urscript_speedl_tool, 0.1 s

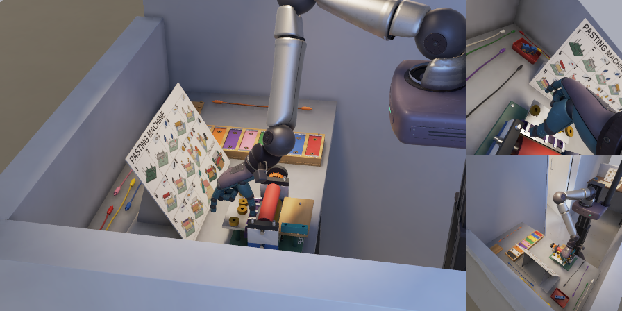R -28 1038 1352, 0 100 0, -98 0 20, 59, tips 15 -3 124, 15 98 125, 7 44 74, -10 40 66, -22 39 60. Base. Camera 1156, -1 54 84, 100 3 0

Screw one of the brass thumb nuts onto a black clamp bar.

speedl(in_tool([-0.002, 0.001, 0.010, 0.00, 0.00, 0.00]), a=5)
rq_move(110)
set_thumb([0.000, 0.064, 0.000])
set_index([-0.001, -0.061, 0.001])
set_middle([0.000, 0.000, 0.000])
set_ring([0.000, 0.000, 0.000])
set_little([0.000, 0.000, 0.000])
set_base([0.000, 0.000, 0.00])
